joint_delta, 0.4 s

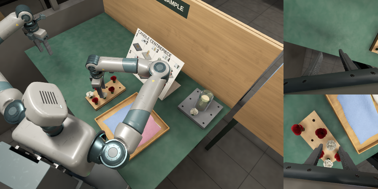R joints 98 8 -89 116 -82 89 -3, 427 60 104, -1 -1 -100, -94 -34 1, 60. L joints 108 72 -82 107 -77 112 -142, 487 473 238, 0 0 -100, 0 -100 0, 61. Torso joints 594. Base. Camera -76 -408 1078, 50 20 -84, 39 -92 1

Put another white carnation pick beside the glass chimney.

R482502486507472487504500 B500500500
